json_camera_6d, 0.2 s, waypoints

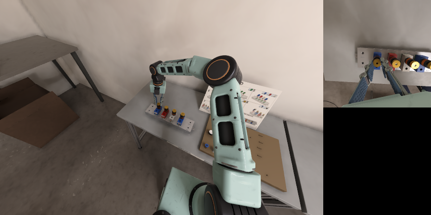R -22 -35 806, 0 64 77, 99 12 -11, 24. Base. Head 24 50. Camera 694, 0 -64 -77
{"arm": {"position": [-0.022, -0.035, 0.806], "rotation": [0.164, -0.757, 0.633, 0.987, 0.123, -0.108], "gripper": 0.024}, "base": [0.000, 0.000, 0.000], "head": [0.413, 0.874]}

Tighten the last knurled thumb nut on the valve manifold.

{"arm": {"position": [-0.022, -0.035, 0.806], "rotation": [0.453, -0.684, 0.572, 0.892, 0.345, -0.294], "gripper": 0.016}, "base": [0.000, 0.000, 0.000], "head": [0.414, 0.874]}
